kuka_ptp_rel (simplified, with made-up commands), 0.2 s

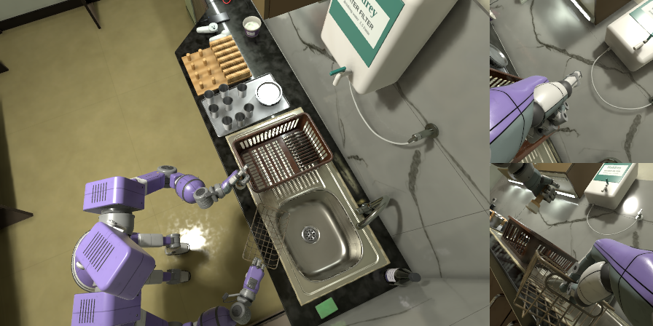R joints 49 29 -19 89 98 -49 -61, 567 -76 942, 33 59 -73, 37 63 68, 0, tips 16 51 120, 24 48 125, 5 38 119, -10 43 56. L joints 43 31 -23 126 146 65 -36, 584 219 1140, 95 -32 6, -31 -95 -5, 0, tips 65 -95 80, 22 -40 59, 5 -39 58, -12 -37 51. Torso joints 447. Base. Camera 537 -127 2293, 1 35 -94, 100 -9 -2

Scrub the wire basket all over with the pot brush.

R: PTP_REL {A1 -0.67, A2 0.35, A3 -0.50, A4 -1.64, A5 -0.76, A6 -0.54, A7 -1.54}
